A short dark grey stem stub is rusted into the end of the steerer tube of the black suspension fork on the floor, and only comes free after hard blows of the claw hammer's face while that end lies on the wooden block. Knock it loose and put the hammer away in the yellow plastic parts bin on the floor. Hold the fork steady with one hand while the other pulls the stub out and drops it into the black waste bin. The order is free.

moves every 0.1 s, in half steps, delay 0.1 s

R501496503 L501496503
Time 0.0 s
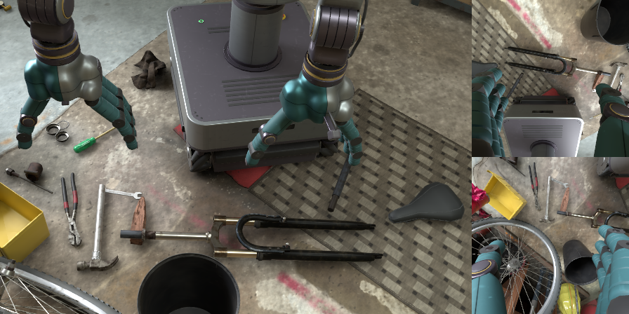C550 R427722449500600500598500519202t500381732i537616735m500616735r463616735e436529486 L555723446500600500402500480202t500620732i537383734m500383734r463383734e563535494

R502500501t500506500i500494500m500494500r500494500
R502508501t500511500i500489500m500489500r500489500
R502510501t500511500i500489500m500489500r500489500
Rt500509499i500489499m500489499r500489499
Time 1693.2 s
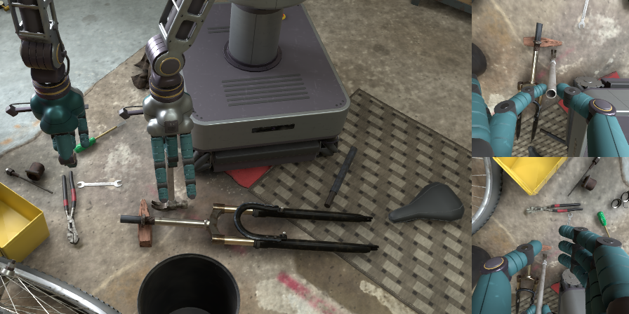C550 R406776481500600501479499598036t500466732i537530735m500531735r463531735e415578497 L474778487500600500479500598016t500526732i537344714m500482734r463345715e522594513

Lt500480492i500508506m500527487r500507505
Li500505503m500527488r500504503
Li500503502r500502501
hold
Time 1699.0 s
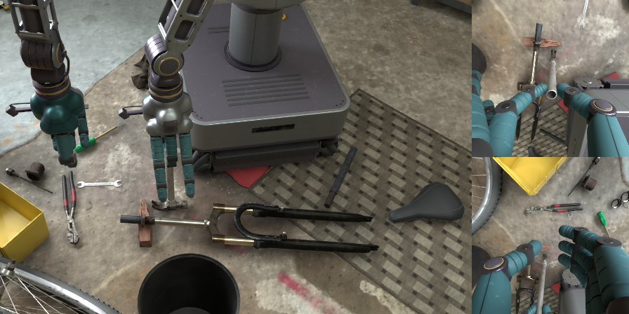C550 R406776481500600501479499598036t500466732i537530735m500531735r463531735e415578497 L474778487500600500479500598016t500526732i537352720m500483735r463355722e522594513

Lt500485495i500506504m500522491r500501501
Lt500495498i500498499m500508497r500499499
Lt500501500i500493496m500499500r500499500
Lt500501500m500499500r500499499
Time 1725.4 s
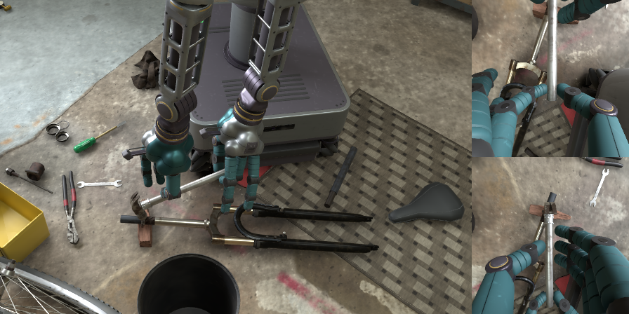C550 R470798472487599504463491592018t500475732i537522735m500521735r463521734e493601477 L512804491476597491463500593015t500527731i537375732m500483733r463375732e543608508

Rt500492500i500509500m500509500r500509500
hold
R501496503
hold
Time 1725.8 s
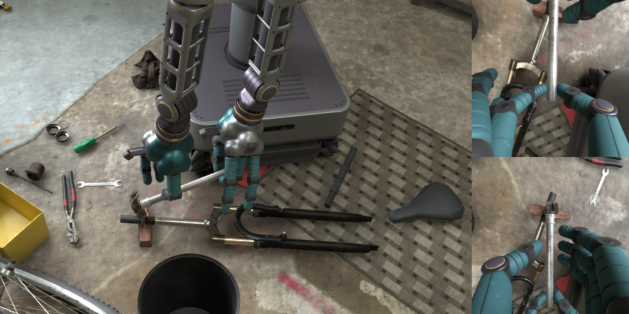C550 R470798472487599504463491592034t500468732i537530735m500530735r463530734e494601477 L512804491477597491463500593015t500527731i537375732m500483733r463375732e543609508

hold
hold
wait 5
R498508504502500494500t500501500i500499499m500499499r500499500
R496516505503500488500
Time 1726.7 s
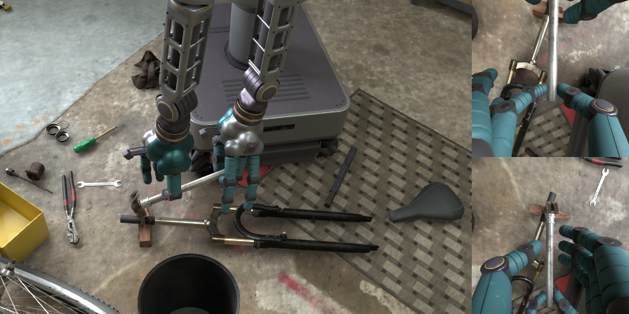C550 R471798472487599504463491592036t500467732i537531735m500531735r463531734e494601477 L512804491476597491463500593015t500527731i537375732m500483733r463375732e543608508

R493524506502500484500m500499500
R498526504502502479500
R499526502501502477500e336542547
R496526500501502477500
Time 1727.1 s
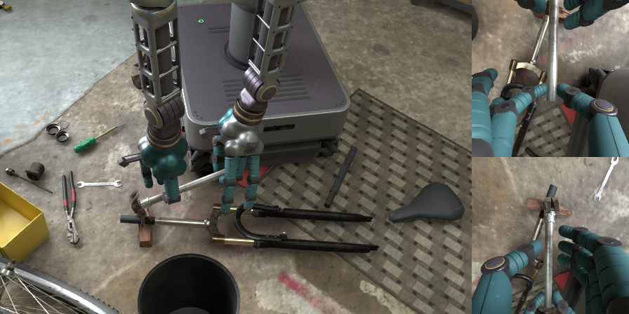C550 R470804473497600507462492592034t500468732i537530734m500530735r463530734e472605480 L512804491477597491463500593015t500527731i537375732m500483733r463375732e543608508

R498528504502502475500
R496530505500504474500e361572592
R497526503499504476500e388572595
R499522502498504478500e409572595
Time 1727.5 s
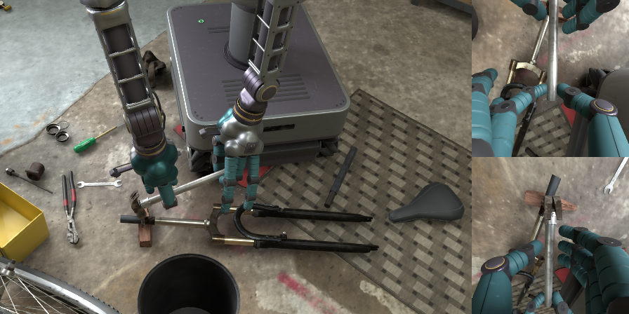C550 R470810474512599510462495592034t500468732i537530734m500530735r463530734e445616493 L512804491477597491463500593015t500527731i537375732m500483733r463375732e543608508

R497516503498502484500
R495508502497502490500
hold
hold
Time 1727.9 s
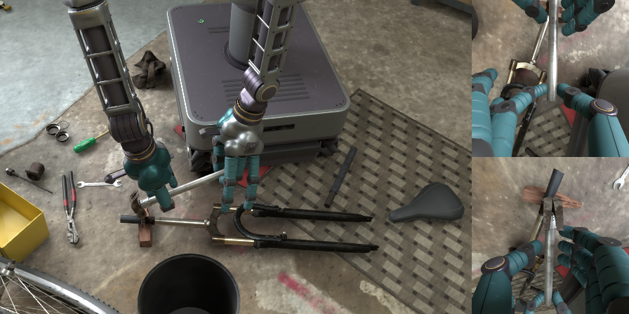C550 R470813474521597511462498593034t500468732i537530734m500530735r463530734e433626506 L512804491477597491463500593015t500527731i537375732m500483733r463375732e543608508

hold
Rt500502500i500499500m500498500r500499500
R499496502t500505500i500496500m500495500r500496500
Rt500505500m500495500
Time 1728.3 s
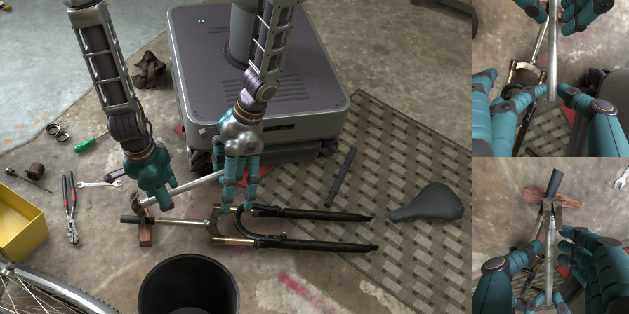C550 R470814474521597510463499593032t500468732i537530734m500529735r463529734e433626506 L512804491477597491463500593015t500527731i537375732m500483733r463375732e543608508

Rt500505500i500496500m500495500r500496500
R502496501t500505500i500496500m500495500r500496500
Rt500505500i500496500m500495500r500496500
Rt500500499i500496500m500494500r500496500
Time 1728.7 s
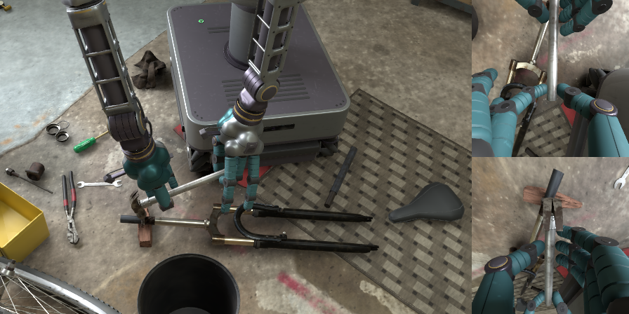C550 R470814474521597510463499593020t500474732i537525734m500523735r463524734e432626506 L512804491476597491463500593015t500527731i537375732m500483733r463375732e543609508

Rt500499500i500496500m500494500r500496500
Ri500496500m500500499r500496500
Ri500496500m500501499r500496500
Ri500496500r500495500
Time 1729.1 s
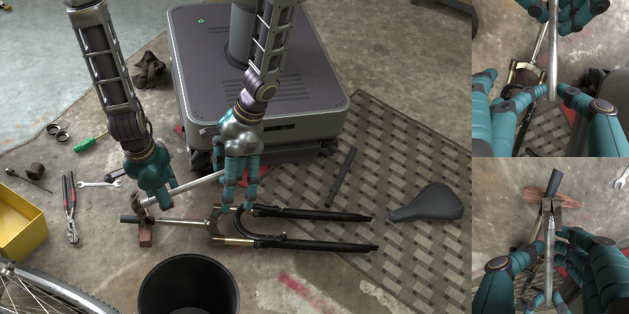C550 R470814474521597510463499593018t500473732i537521734m500520735r463520734e433626506 L512804491477597491463500593015t500527731i537375732m500483733r463375732e543609508

Ri500501500
Rt500503499i500499500r500499500
Rt500510496i500496498m500496498r500497498 Lt500487495i500502501m500521491r500502501
Rt500517494i500491497m500492498r500493497 Lt500492497i500503501m500514495r500503502
Rt500519492i500489496m500491497r500491496 Li500502500r500502501
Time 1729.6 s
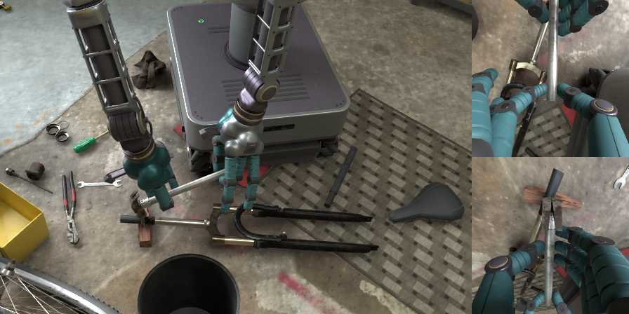C550 R470814474521597510463499593017t500475731i537520735m500520734r463518734e433626506 L512804491476597491463500593015t500527731i537376733m500483733r463375732e543609508

Rr500491496 Lt500491497
Rt500517493i500489496m500491497r500490496 Li500499499
R500494500498500499500
Lt500490497i500499500m500515494r500499499
Li500499500
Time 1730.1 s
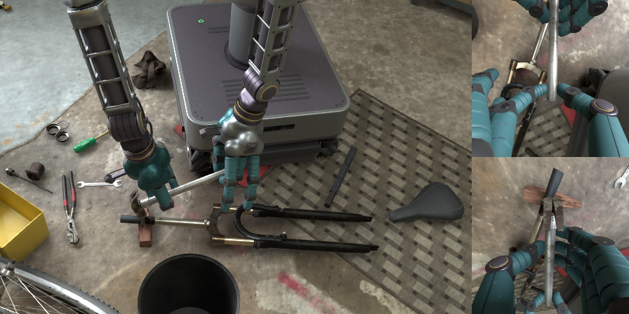C550 R470814474521597510463499593014t500476731i537519734m500519734r463517734e433627506 L512803491476597491463500593016t500527731i537377732m500483734r463377733e543608508

hold
Lr500499500
hold
hold
R500492500
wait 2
R501486498498500504500
R501480498499500508500 L501496498
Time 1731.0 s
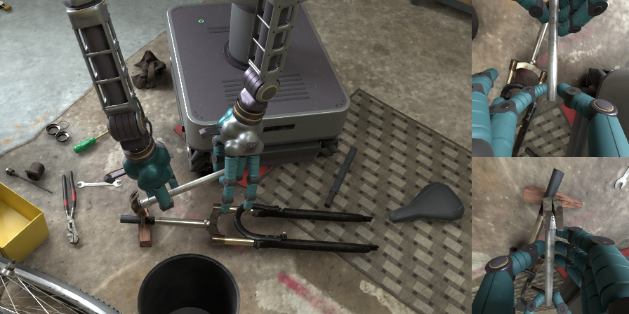C550 R470814474521597510463499593014t500476731i537519734m500519734r463517734e432627507 L512803491476597491463500593016t500527731i537376732m500483734r463376732e543608508

R502468494496500516500
R502460496496498520500e573432417 L502498496
R502452494495498522500e597430410 L503498497t500489496m500517493
R503458499498498521500e614444421 L502496494t500488496m500518493
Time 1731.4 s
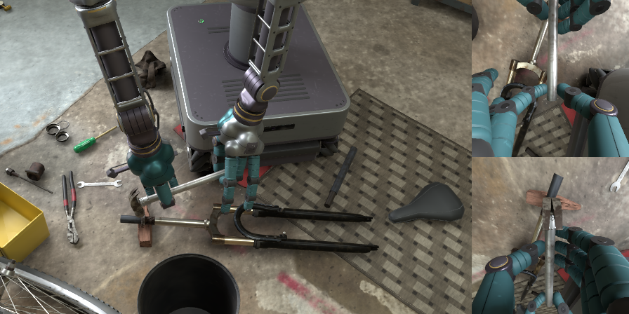C550 R470810473513599506463499593014t500476731i537519734m500519734r463518734e441617495 L512803490476597491463500593016t500527731i537376732m500483734r463376732e544608508

R504462500499498519500e627456433 L503496497t500486495m500521491
R506468502501498520500e636468448 L502498496t500485494m500522490
R504464500499498519500e645474458 L502498496t500483494m500525489
R503464499498498521500 Lt500482493m500526488
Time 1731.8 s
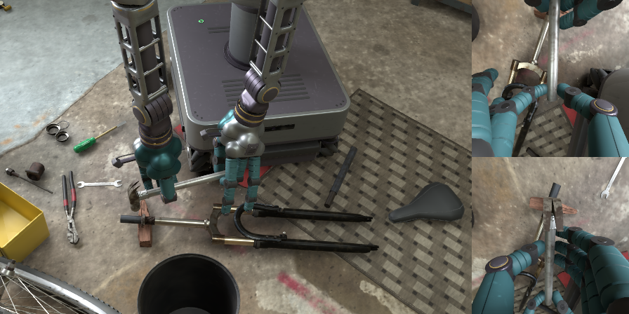C550 R470804472501600503463498593014t500476731i537519734m500519734r463517734e466606481 L512803489476597491463500593015t500527731i537376732m500484733r463376732e545609507

R503464499498498521500 L502496496
R503468499498500521500
R500474500 L503498499
R501482498501498509500
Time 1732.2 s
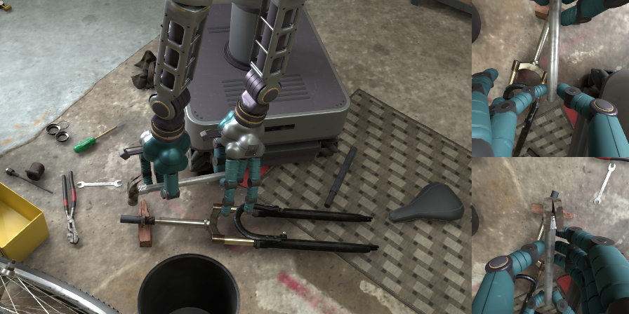C550 R470798472490600501464496593014t500476731i537519734m500518734r463517734e497602478 L512803488476597491464500593015t500527731i537376732m500484733r463376732e546609507

hold
R500492500
R497492501499498502500
hold
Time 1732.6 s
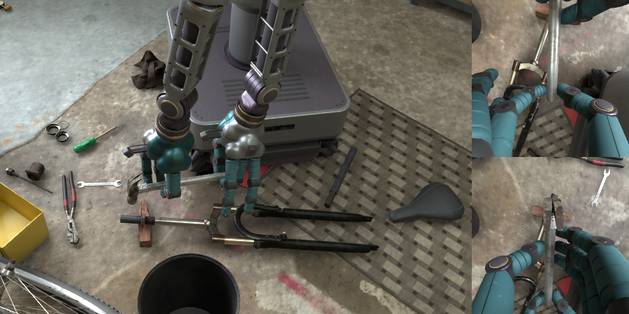C550 R471797471486599501464494593014t500476731i537519734m500518734r463517734e502601478 L512803488476597491463500593014t500526731i537376732m500484733r463376732e546609507

L504498502
R502492501500500500500
R502492501
hold
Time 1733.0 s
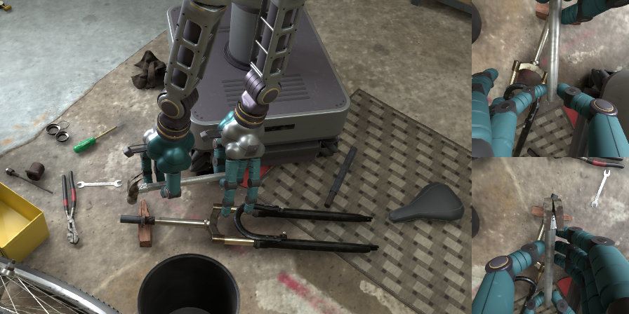C550 R471797471486599501464494593014t500476731i537519734m500518734r463517734e503602478 L512803488476597491463500593014t500526731i537376732m500484733r463376732e546609507

hold
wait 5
R499496502t500509497i500494498m500495498r500495498
Rt500501500i500499500m500499500r500499500
Rt500499500i500501500m500501500r500501500
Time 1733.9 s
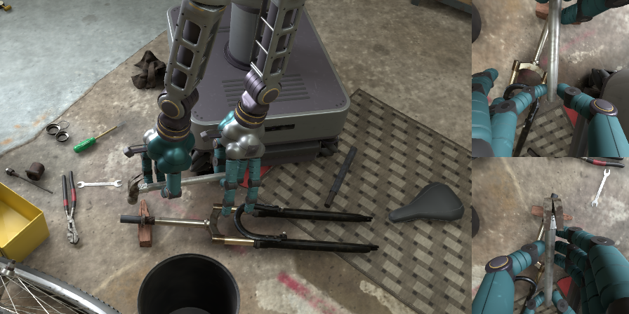C550 R471797471486599501464494593015t500476731i537519735m500518734r463517734e503602478 L513803488476597491463500593014t500526731i537376732m500484733r463376732e546609507

Rt500499500i500502500m500502500r500502500
Rt500500499m500502500r500502500
R504494502t500497499i500505500m500505500r500506500
Rt500492500i500510500m500510500r500511500
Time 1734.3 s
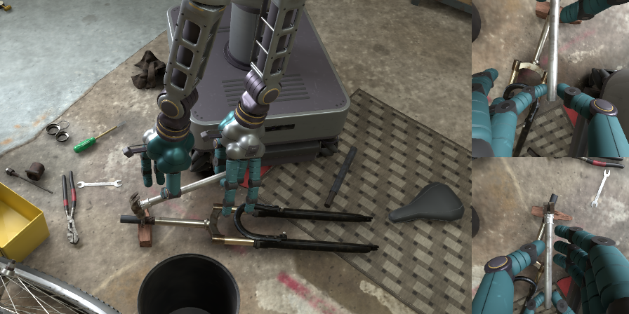C550 R471797471486599501464494593019t500473732i537521735m500520734r463519734e503602478 L513804488476597491463500593014t500526731i537376732m500484733r463376732e546609507

Rt500494500r500510500 Lt500488496i500501501m500520492r500502501
Rr500507500 Lt500493498i500503501m500512496r500503501
Lt500494498i500502501m500510496r500502501
hold
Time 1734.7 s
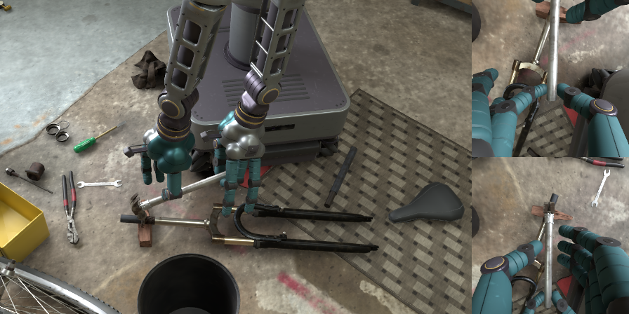C550 R471797471486599501464494593034t500467732i537530735m500529734r463529734e503602478 L513804488476597491463500593014t500526731i537377733m500484734r463377733e546609507

Li500498499r500499500
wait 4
R499498502
hold
hold
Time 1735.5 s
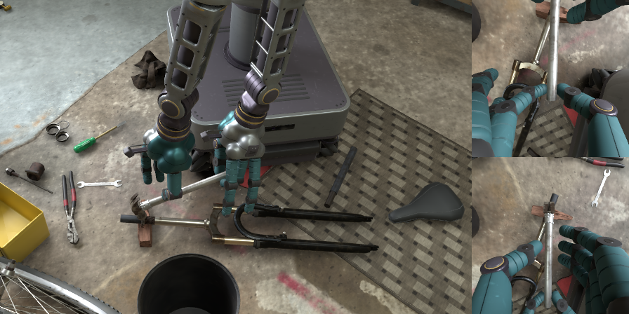C550 R471797471486599501464494593035t500467732i537531735m500530734r463530734e503602478 L513804488476597491463500593015t500527731i537376732m500483734r463377733e546609507

hold
R500506504502500494500i500499499m500501500
R498516504503500488500m500500501r500499500
R496522505504500484500
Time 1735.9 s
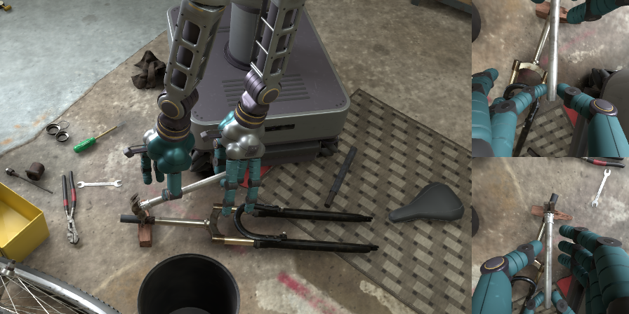C550 R471798472487599501463494593035t500467732i537531735m500530734r463530734e500602478 L513803488476597491463500593015t500527731i537376732m500483734r463377733e546609507

R499520502502500484500m500499500
R500518500503500482500
R503518499501502481500e324534545
R495520496501502481500e334546562
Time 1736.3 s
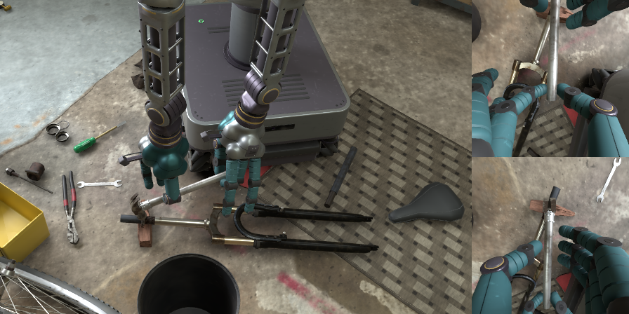C550 R471803473496600505462494592034t500467732i537530734m500530735r463529734e473605480 L513804488476597491463500593015t500527731i537376732m500483734r463377733e546609507

R499520497502502479500e343556578
R496522500502502479500e362566588
R496522500501502477500e384572593
R499524502501502477500e412576594
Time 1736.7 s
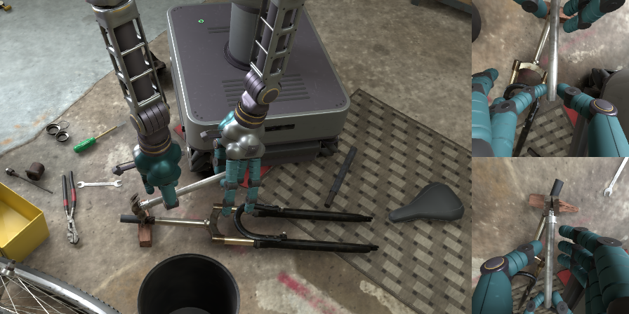C550 R470808472507599508462495592034t500467732i537530734m500530734r463529734e445615492 L513804488476597491463500593015t500527731i537376732m500483734r463377733e546609507

R498522499500502478500e435574590
R499516502500502485500e459558569
R498508504497502490500
R501502503
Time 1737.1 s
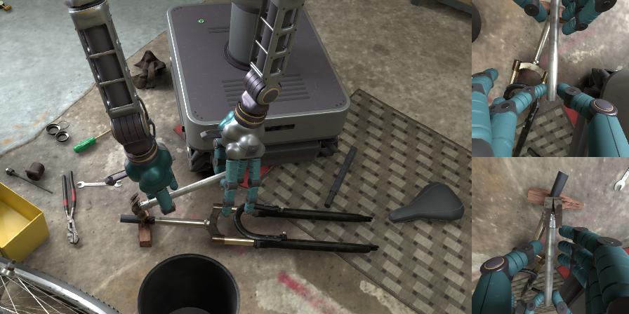C550 R470813472520597511462497592034t500467732i537530734m500530734r463529734e433627507 L513804488476597491463500593015t500527731i537376732m500483734r463377733e546609507

hold
hold
Rt500502500i500499500m500498500r500498500
Rt500504500i500496500m500495500r500496500
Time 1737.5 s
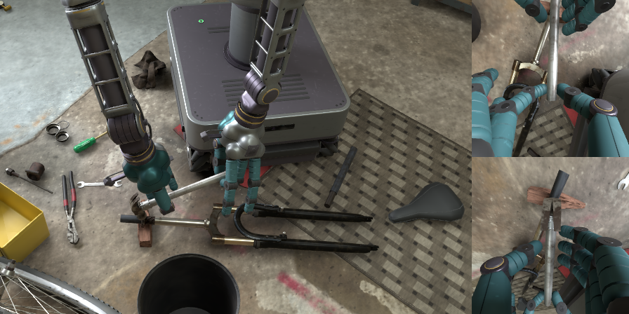C550 R470813472522597510463499593034t500467732i537530734m500530734r463529734e431629509 L513804488476597491463500593015t500527731i537376732m500483734r463377733e546609507

Rr500496500
Rt500504500i500496500m500495500r500496500
Rt500504500i500496500m500495500r500496500
Rt500504500m500495500r500496500
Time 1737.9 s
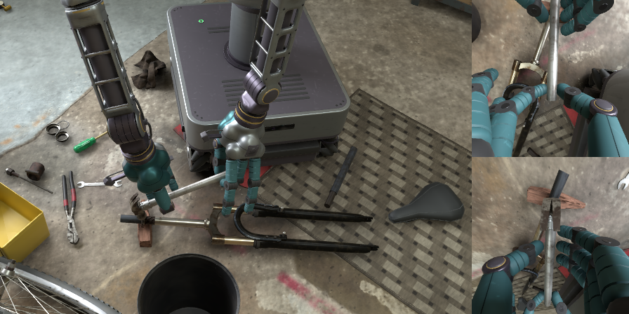C550 R470814472522597510463499593026t500471732i537526734m500525734r463525734e431629509 L513804488476597491463500593015t500527731i537376732m500483734r463377733e546609507

Rt500504500i500496500m500495500r500496500
Rt500504500i500496500m500495500r500496500
Rt500499500m500501500r500496500
Ri500501500m500501499r500496500
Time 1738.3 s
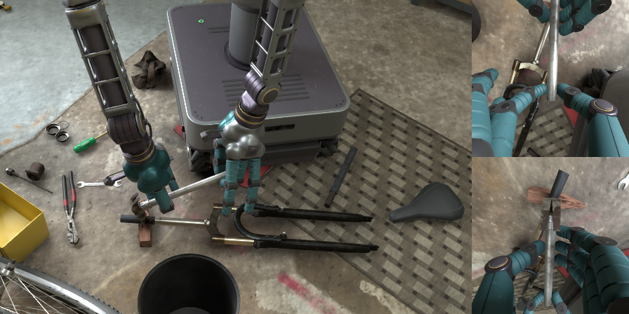C550 R470814472522597510463499593018t500474732i537522734m500520735r463521734e431629509 L513804488476597491463500593015t500527731i537376732m500483734r463377733e546609507

Rr500496500
Rt500501500i500501500m500499500r500501500
Rt500507498i500496499m500496499r500498499
Rt500514495i500492498m500492498r500494497
Rt500519493i500490497m500490497r500490496
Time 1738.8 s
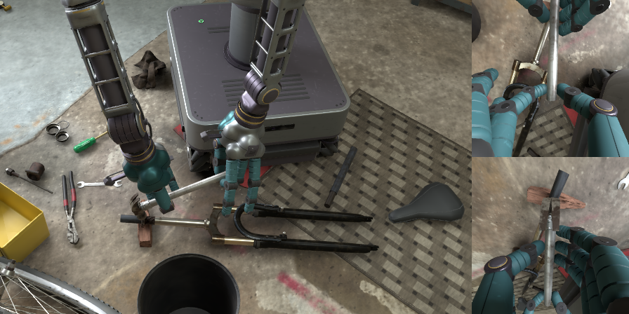C550 R470814472522597510463499593018t500474732i537523734m500520734r463519735e431629509 L513804488476597491463500593015t500526731i537376732m500483734r463377733e546609507

hold
Ri500491497m500490497
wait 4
R501492498
hold
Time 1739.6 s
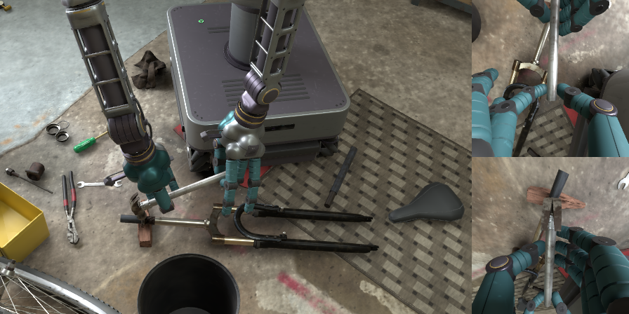C550 R470814472522597510463499593014t500477731i537521734m500519734r463518734e431629509 L513804488476597491463500593015t500527731i537376732m500483734r463377733e546609507

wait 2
Rt500513495i500492498m500492497r500493498
Rt500505498i500497499m500497499r500497499
Rt500499500i500501500m500501500r500501500
Rt500499500m500501500
